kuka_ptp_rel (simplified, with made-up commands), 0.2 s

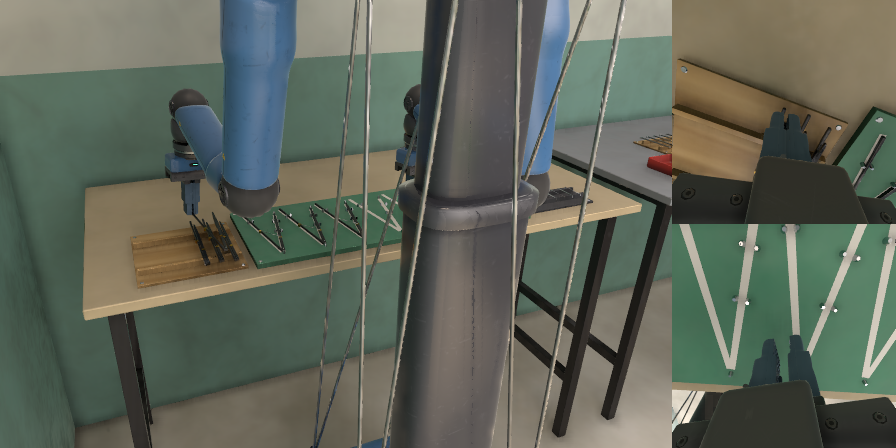R joints -5 -13 124 0 -111 -11, 344 -192 44, 0 0 -100, 27 -96 0, 13. L joints 8 8 101 -5 -108 -1, 478 295 45, 1 9 -100, 17 -98 -9, 3. Torso joints 697. Base. Camera -700 419 547, 84 -33 -43, -37 -93 0

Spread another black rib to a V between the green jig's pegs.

R: PTP_REL {A1 7.42, A2 -1.00, A3 0.87, A4 -0.09, A5 0.20, A6 -2.79}
L: PTP_REL {A1 -7.65, A2 -0.21, A3 0.31, A4 -1.85, A5 -0.49, A6 4.75}
L: GRIP(0.0)
